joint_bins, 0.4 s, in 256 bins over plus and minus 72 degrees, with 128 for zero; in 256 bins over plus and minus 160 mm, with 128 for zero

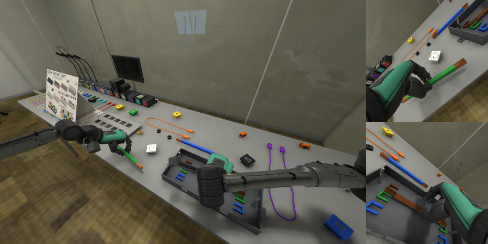R joints 83 34 -97 130 29 -110 116, 412 -70 852, 14 -5 -99, 90 -40 15, 26, tips 15 26 125, 24 67 125, 6 68 126, -10 40 66, -21 39 60. L joints 56 84 -60 114 85 -43 -6, 479 304 851, 0 -1 -100, -83 55 0, 3, tips 15 -38 123, 23 -56 125, 6 -56 124, -10 -43 56, -22 -42 51. Torso joints 218. Base. Head 5 29. Camera 160 9 1280, 79 8 -61, 9 -100 -1

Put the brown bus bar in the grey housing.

124 127 123 125 122 131 129 70 128 128 128 128 128 128 128 128 128 128 128 128 128 128 128 128 128 128 128 128 128 128 0 128 128 128 128 128 128 128 128 128 128 128 128 128 128 128 128 128 128 128 128 128
